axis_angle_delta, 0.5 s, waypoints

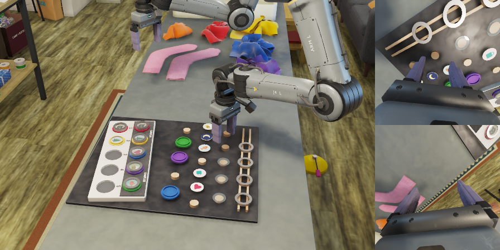R 490 -188 237, 0 0 -100, 57 82 0, 94. L 173 131 71, 0 0 -100, 60 80 0, 58. Base. Camera 120 1257 859, 13 -82 -56, -99 -15 -1

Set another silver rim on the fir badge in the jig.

right position: 0.0 0.0 0.0; rotation: -0.33 -0.15 0.93 0.5
left position: -7.4 -0.4 -1.9; rotation: -0.03 0.05 1.00 0.6
base: 0.0 0.0 0.0
